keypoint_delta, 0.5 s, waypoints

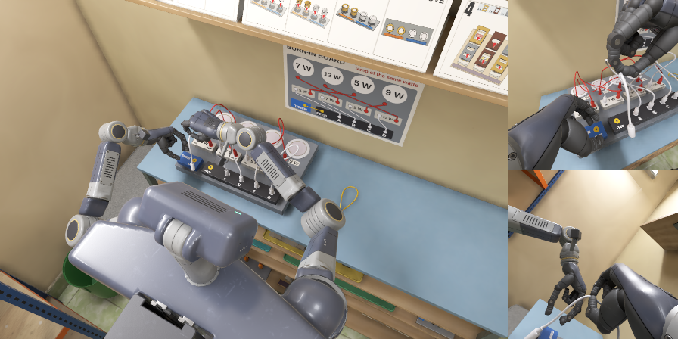R -294 956 774, -59 74 32, -65 -67 35, 0, tips 18 38 107, 19 51 108, 7 45 63, -10 43 56, -22 41 51. L -351 1058 778, 44 86 -25, -50 0 -86, 26, tips 15 -26 125, 24 -67 126, 6 -67 125, -10 -40 66, -21 -39 60. Base. Camera 1202, -8 83 55, 100 9 0

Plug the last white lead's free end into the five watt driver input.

R501500500499500500499500500t501509495i502492495m500500500r500500500l500500500 L500500500502500504498500496t500500500i500500500m500500500r500500500l500500500 B500500500
